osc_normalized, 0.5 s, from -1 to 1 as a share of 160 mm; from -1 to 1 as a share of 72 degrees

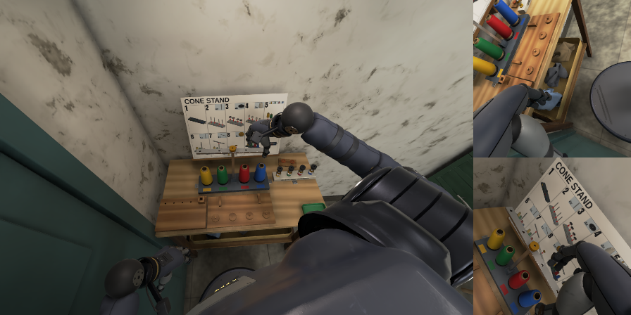R 418 -322 357, 0 0 -100, 100 -1 0, 60, tips 15 9 124, 24 84 125, 6 85 126, -10 40 66, -21 39 59. L 267 97 141, -13 25 -96, -34 90 28, 96, tips 15 12 123, 21 -106 124, 4 -106 125, -13 -107 122, -28 -104 102. Base. Head -33 52. Camera 113 -41 824, 52 -33 -79, -54 -84 0

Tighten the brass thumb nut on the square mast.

done
